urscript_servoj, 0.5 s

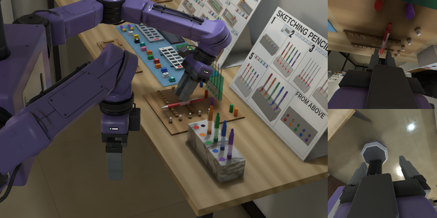R joints 155 59 55 130 -17 -110 96, 341 -202 246, 0 0 -100, 0 -100 0, 94. L joints 90 57 82 78 -20 -130 93, 479 342 56, -45 -21 -87, 41 -91 0, 22. Torso joints 651. Base. Camera 442 -1065 953, -1 83 -56, 100 2 2
servoj([2.7042, 1.0332, 0.9656, 2.2648, -0.2914, -1.9228, 1.6816]) # right
rq_move(0) # right
servoj([1.5638, 0.9958, 1.4372, 1.3536, -0.3544, -2.2669, 1.6211]) # left
rq_move(195) # left
set_torso([0.651])
set_base([0.000, 0.000, 0.0000])

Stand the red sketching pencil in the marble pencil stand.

servoj([2.7029, 1.0350, 0.9650, 2.2671, -0.2946, -1.9211, 1.6815]) # right
servoj([1.4659, 0.9840, 1.4952, 1.3310, -0.4376, -2.2149, 1.5699]) # left
set_torso([0.652])
set_base([0.000, 0.000, -0.0005])
